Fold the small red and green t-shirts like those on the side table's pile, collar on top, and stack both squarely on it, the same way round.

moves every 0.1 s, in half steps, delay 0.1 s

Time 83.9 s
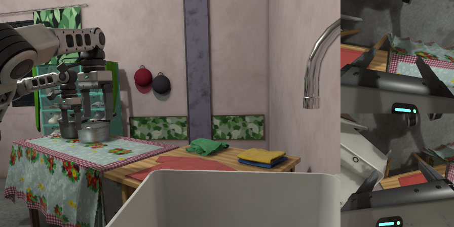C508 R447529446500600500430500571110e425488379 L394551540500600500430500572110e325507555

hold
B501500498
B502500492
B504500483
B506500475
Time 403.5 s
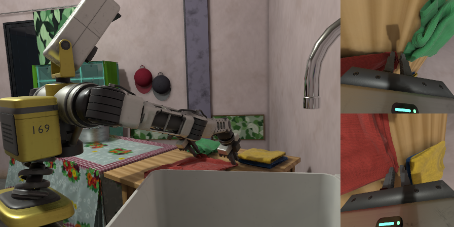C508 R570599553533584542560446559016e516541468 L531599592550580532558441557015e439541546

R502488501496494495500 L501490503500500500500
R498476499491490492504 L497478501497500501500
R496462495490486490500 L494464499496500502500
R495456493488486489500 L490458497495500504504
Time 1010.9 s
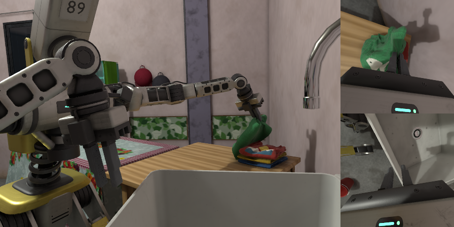C508 R471548367517599503591486461022e409529331 L602556567548584524571479433006e504520548

L515514486496500495500
L510510490498500496500
hold
hold
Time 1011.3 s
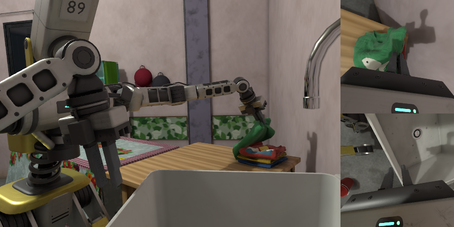C508 R471548367517599503591486461022e409529331 L605559564551583522570475433006e505521547

hold
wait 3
L490492510502500501500
L477484519502500504500
L473480523503500506500
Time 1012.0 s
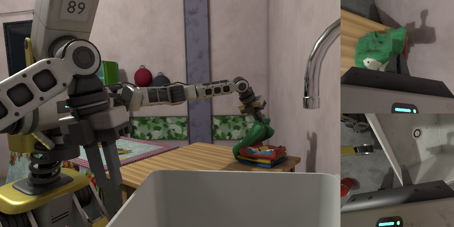C508 R471548367517599503591486461022e409529331 L604558565550583523570476433006e505520548

L473480523505500507500
L473482523505500507500
L471482522503500506500
L471482522503500506500
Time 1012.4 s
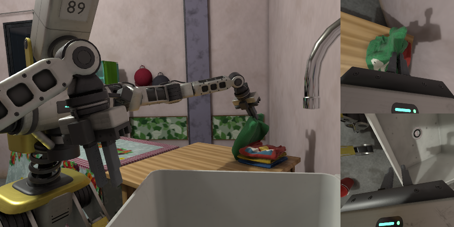C508 R471548367517599503591486461022e409529331 L597554570546585526571482432006e502519551

L471480522505500507500
L469478521505500507500
L466478519503500506500
L460478516501500505500
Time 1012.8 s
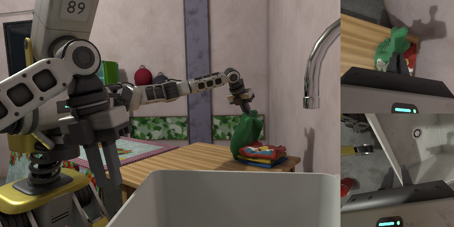C508 R471548367517599503591486461022e409529331 L591549575541586529572488432006e498517553

L457476514501500505500
L455478511503500506500e466496522
L454480508503500506500
L452486507503500506500
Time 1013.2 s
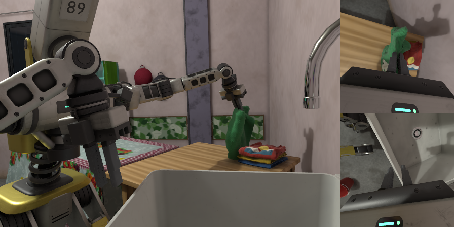C508 R471548367517599503591486461022e409529331 L582545578538587530572492431006e492515558

L449490508503500506500
L443496506501502505500
L440498504
L434500503499502502500
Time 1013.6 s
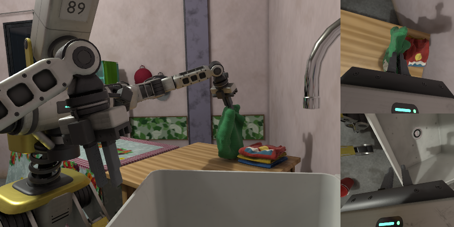C508 R471548367517599503591486461022e410529331 L570543580535588531572496431006e483513562

L428500500499502502500
L420500498500502504500e426498517
L416500498500502504500e428504514
L415500495
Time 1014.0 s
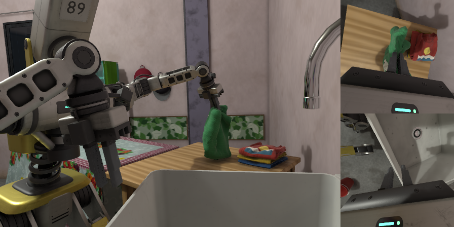C508 R471548367517599503591486461022e410529331 L551543580534589531571497430006e463512568

L413500494500502504500
L416500493
L419500492498502503500
L423500493498502503500
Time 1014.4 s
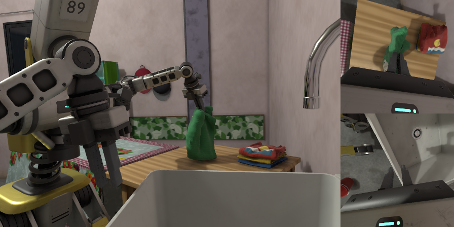C508 R471548367517599503591486461022e409529331 L535543578533589530570498429006e450512568

L428498493501502503500
L436498495501502503500e444512489
L445500496500504504500
L458500497e468512491
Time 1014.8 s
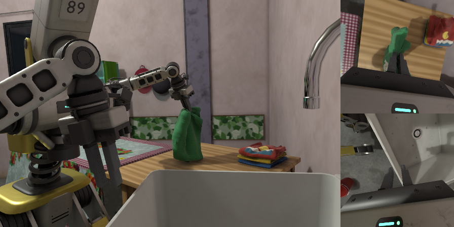C508 R471548367517599503591486461022e409529331 L520543577532590530569499428006e435513566

L469500498501502503500e476514493
L484500500e490510497
Le500506500
L500500500499500502500
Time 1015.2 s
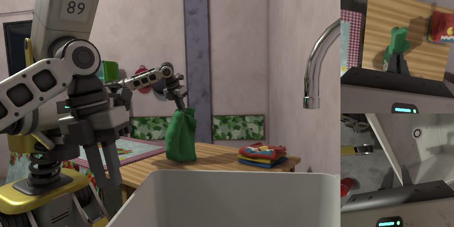C508 R471548367517599503591486461022e410529331 L514543577531590530568500427006e429516565

hold
hold
hold
hold
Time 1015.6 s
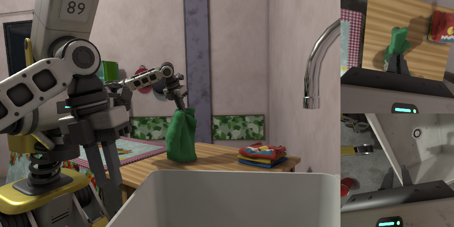C508 R471548367517599503591486461022e410529331 L514543577531591529568500427006e429516565

hold
hold
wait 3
Re502500501 L486496513e494524499
L472492525499502497500e493558496
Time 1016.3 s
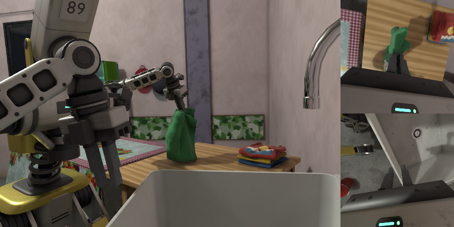C508 R471548367517599503591486461022e410529331 L514543577531591529568500427006e429516565

L467492529e500570496
L471494527498502499500e507564495
L476496521498502499500e512550495
L481498517498502499500e507540495
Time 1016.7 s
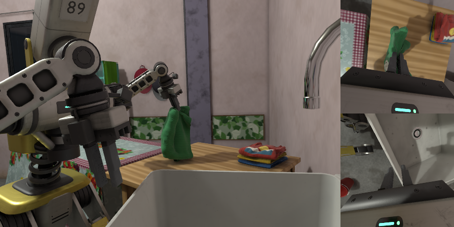C508 R471548367517599503591486461022e410529331 L508541583533590527567498426006e429530564

L485500510498500499500e505526496
L490500506498500499500e506520497
L497502501498500499500e504516498
L501504498498500499500e505512499
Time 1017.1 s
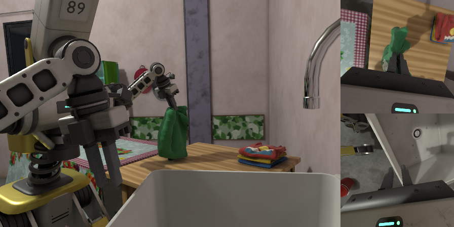C508 R471548367517599503591486461022e410529331 L505541585534590526567496426006e431536563

L503510495498500499500e504514498
L507514492e504514498
L508516491498500499500e505518496
L509516489497502498500e507520495
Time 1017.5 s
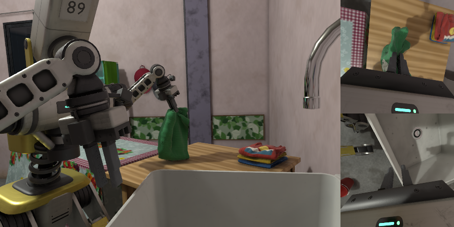C508 R471548367517599503591486461022e410529331 L506543584535590525567494426006e432539563

L511516485498502496500e507520495
L514518483498500496500e505518496
L519520479497500498500e508516498
L521522475497500498500
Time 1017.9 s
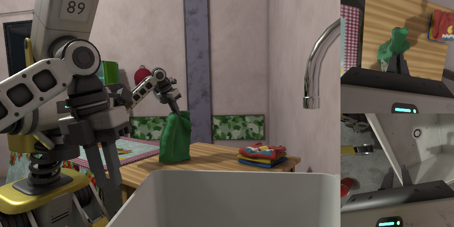C508 R471548367517599503591486461022e409529331 L509547581537590522566491426006e433544561

L526522471497500498500
L530524469498500496500
L531526467498500496500
L529526466497500498500e515514497
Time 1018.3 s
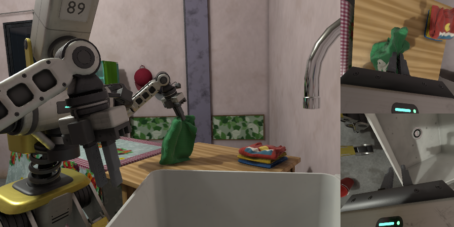C508 R471548367517599503591486461022e410529331 L515553574539590520566488426006e435546561

L529526466497502498500e515516497
L531528467498502496500e514514496
L528532468495500497500
L527534469495500497500
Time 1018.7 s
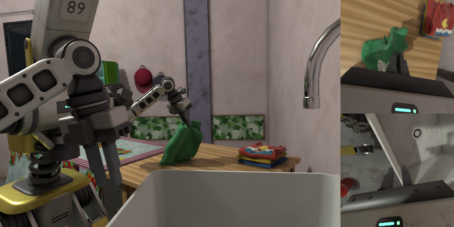C508 R471548367517599503591486461022e410529331 L522560566541590518566484426006e439550560

L528536468495500497500
L530536469495502497500
L528540468495502497500e513518494
L528542468495500497500e513516494
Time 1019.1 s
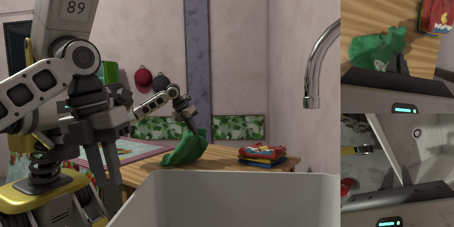C508 R471548367517599503591486461022e410529331 L528568559543589514565480427006e441552560

L529540466495500497500e507494504
L528540468495502497500e504484509
L526540471495502497500e504484509
L525538473495500497500e506480510
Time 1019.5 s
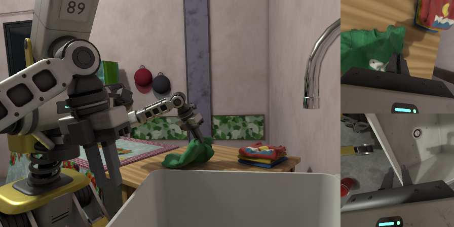C508 R471548367517599503591486461022e410529331 L533576553544589511565477427006e442551560

L524534475495500497500e509476512
L521534475495500497500e511474513
L520532477495500497500e514474512
L519530479495502497500e516478509
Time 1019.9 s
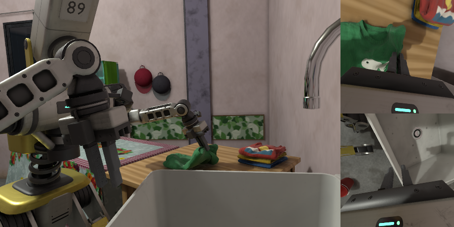C508 R471548367517599503591486461022e410529331 L538584547546589508564473428006e444546563

L519530479495502497500e516490505
L518532480495500497500
L518530480495500497500e519492504
L517526482e521482508
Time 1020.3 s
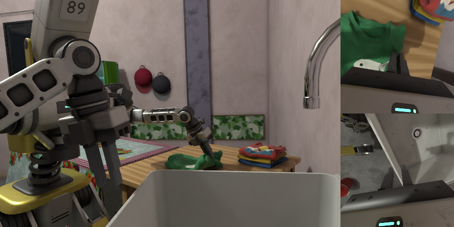C508 R471548367517599503591486461022e410529331 L542591543547588505564470429006e448543564

L510516490e513486505
L503504495498500499500
L500500500
hold
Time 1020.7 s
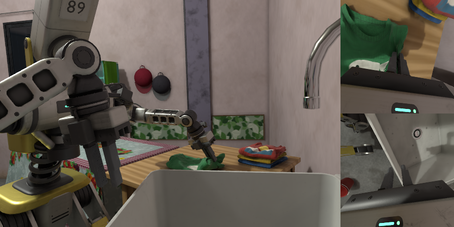C508 R471548367517599503591486461022e409529331 L544593541548588504563469429006e451541565

hold
hold
L502512497498500499500
L506524494497498498500
L508524493
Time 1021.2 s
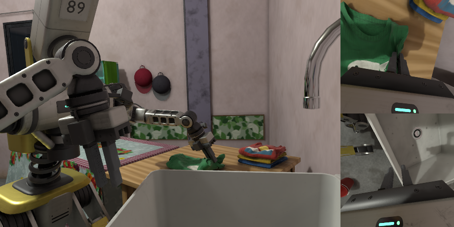C508 R471548367517599503591486461022e409529331 L544595540548588503564468430006e451541565

L508516493499498497503
L507508492498498496500
L506502494497500498507
L506500494
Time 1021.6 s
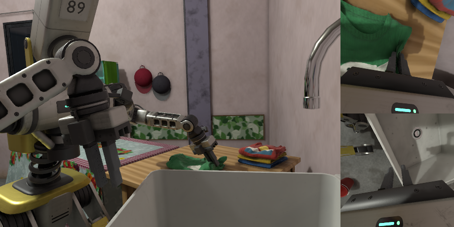C508 R471548367517599503591486461022e409529331 L546598539550587503564466431016e453542565

L507500495498500499508
L508500493e504510498
L507500492498500496500e502510497
L508502491e504506498
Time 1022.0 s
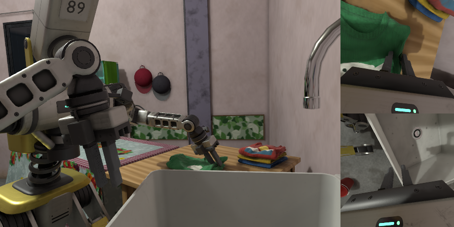C508 R471548367517599503591486461022e409529331 L548598538550586502564464432024e454543565

L509502489497500498500
L511500488
L511500488497500498500
L510500490498500496500
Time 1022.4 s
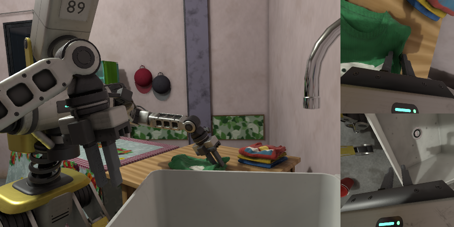C508 R471548367517599503591486461022e409529331 L550598535552586500563462432024e455543564

L507500492
L505490496500500500500
L501478498501500503500
L499466502502500504500e505494503
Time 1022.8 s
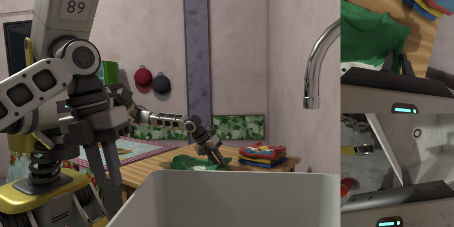C508 R471548367517599503591486461022e409529331 L551596534553585499563461433024e457543564

L498454503505500503503e503494502
L498450503505500503500e505490503
L496452502504500505510e507488504
L494460506506500506500
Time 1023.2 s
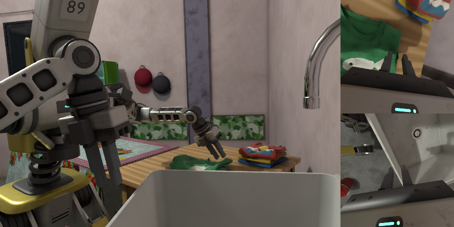C508 R471548367517599503591486461022e410529331 L550587535550586502564465432034e458541565

L492464509509500508507
L488468514511498509500
L484468516512498507507
L478468522511498509500e499494502
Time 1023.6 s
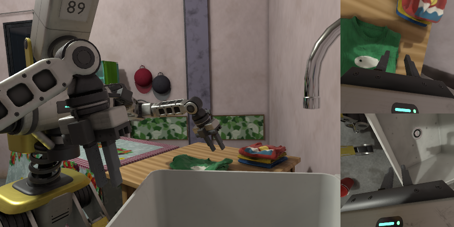C508 R471548367517599503591486461022e410529331 L548579537545589508566473430048e460538566

L475470527511498509507e496500500
L472472532511498509500
L468472535511498509508
L465472537511498509500
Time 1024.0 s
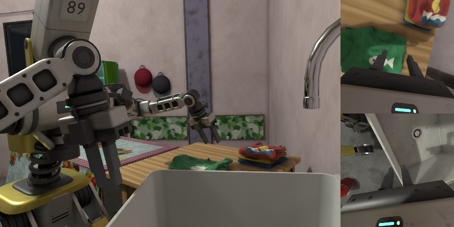C508 R471548367517599503591486461022e410529331 L542572543540590517568483429063e458537566

L463474541512498507507
L460476546512500507500e468500500
L456476548511500509507e466502499
L452478551511498509500e462498499
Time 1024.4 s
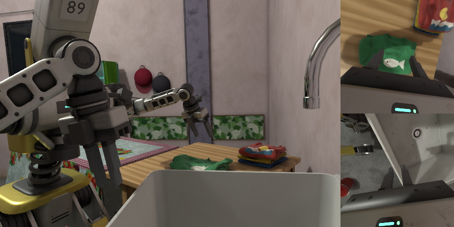C508 R471548367517599503591486461022e410529331 L534567552535591525569493428077e452536567

L454482547511498509500e462496499
L471490530
L491496511
hold
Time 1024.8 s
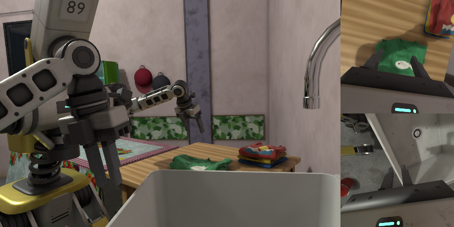C508 R471548367517599503591486461022e410529331 L526563560530590530570500429077e445535566

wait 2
L501502498
B500500501
R502500501 L501500498 B500500502
R503500502 L503500499 B500500503
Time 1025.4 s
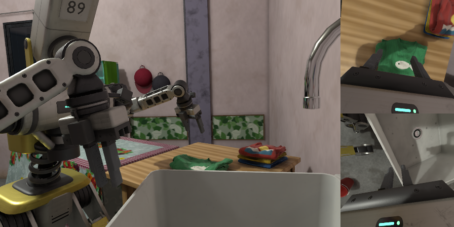C508 R471548367517599503591486461022e410529331 L526563560530590530570501429077e445535567

L504500498 B500500504
R502500501500498500500 L505500496 B500500505
R501500503 L506500494500502500500 B500500505
R502500504 L507500492 B500500506
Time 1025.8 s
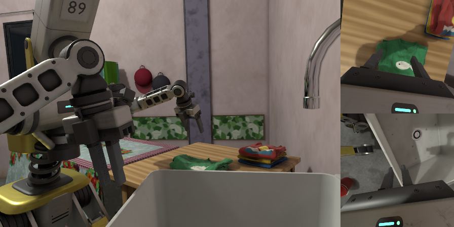C508 R473548368517599503592486462022e412529331 L526563561530590531571500430077e444535567

L508500491500502500500 B500500507
R502500501 L508500491500502500500 B500500507
R502500501 L510500490500504500500 B500500508
R503500502500498500500 L511500488 B500500509
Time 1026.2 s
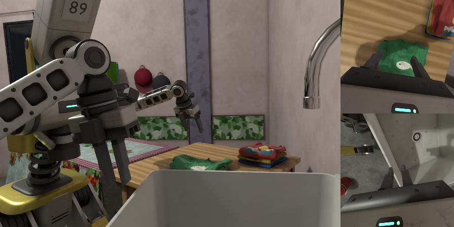C508 R475548370516599504593486465022e416529331 L525563562530590531571501430077e444534568

R503500502 L511500488500502500500 B500500510
L512500486500504500500 B500500511
R502500501 L513500485 B500500511
L514500483500504500500e518502501 B500500512
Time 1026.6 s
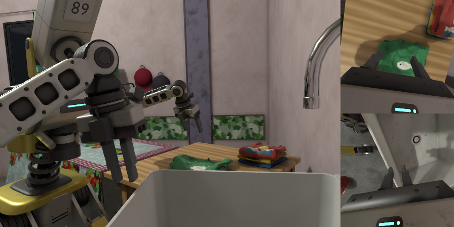C508 R478548372516599504594486468022e419529331 L525563562529590531572501430077e444533569

R502500501 L516500484500506500500e521504500 B500500513
R501500503 L517500482 B500500514
R502500504500498500500 L518500480500504500500 B500500514
L521500480500506500500 B500500514
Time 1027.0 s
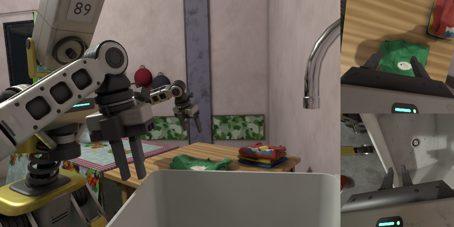C508 R482548375516599505595486472022e424529332 L524563563529590531572501431077e443533571

L522500478500506500500 B500500515
R502500501 L520500477500506500500 B500500516
R503500502 L520500477500506500500 B500500517
L523500476500506500500 B500500518
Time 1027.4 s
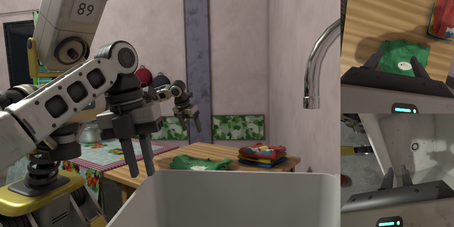C508 R486548378516599506596486477022e430529333 L524563563529590531572501431077e443531573

R502500501 L526500476500506500500e530500501 B500500518
R502500501500498500500 L527500474500506500500 B500500518
L528500472500508500500 B500500519
R501500503 L526500471500508500500 B500500520
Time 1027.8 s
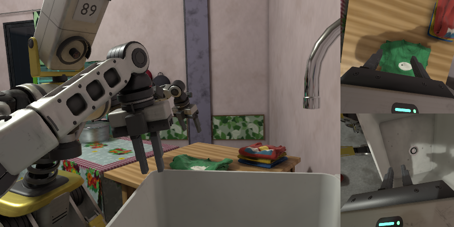C508 R490548383515599507597486483022e437529334 L523563564529590532573501431077e443530575

L528500472500508500500 B500500520
L529500470498508499500 B500500520
R502500501 L531500467498508499500 B500500521
L531500467500508500500 B500500522
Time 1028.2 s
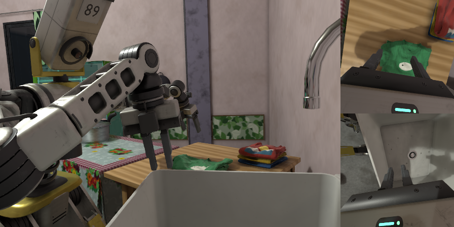C508 R494548388515599508598486489022e445529336 L523563565529590531573501431077e443528578

R502500501 L530500469500508500500 B500500522
L532500468500508500500 B500500522
L533500466500508500500 B500500523
R502500501 L533500466500510500500 B500500523
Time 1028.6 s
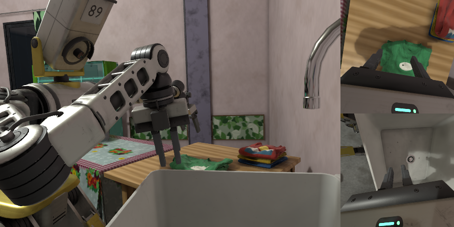C508 R499548394514599509599486496022e453529339 L522563565529590532573501432077e443524580

R501500503500498500500 L533500466500510500500 B500500523
L534500464500510500500 B500500524
L534500464500508500500 B500500524
L534500464500508500500 B500500524
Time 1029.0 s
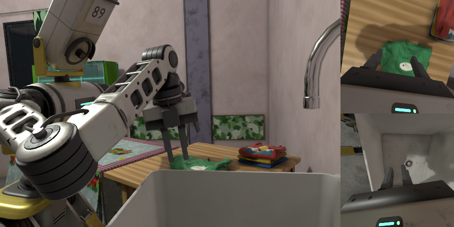C508 R503548401514599510599486504022e462529342 L522563565528590532573501432077e443521581

R502500501 L535500463500510500500 B500500524
L535500463500510500500 B500500525
L535500463500510500500 B500500525
L537500464500510500500 B500500525
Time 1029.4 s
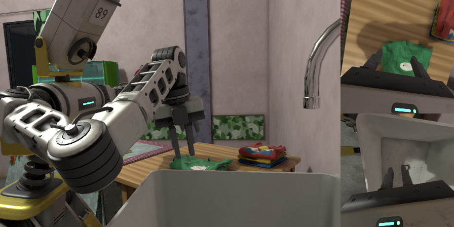C508 R507548408513599511598486511022e470529347 L521564566528590532574501432077e443518582

L538498462498510499500 B500500525
L538498462498510499500 B500500525
L538500462500510500500 B500500526
L536500461500510500500 B500500526
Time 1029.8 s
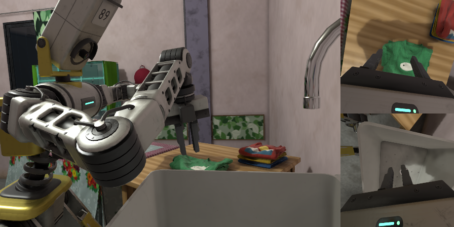C508 R511548415512599512597486518022e478529351 L521563566528591532574501433077e442516583

L536500461500510500500e539482488 B500500525
L538500462501510498500 B500500525
L541498461501510498500 B500500525
L538500462500510500500 B500500526
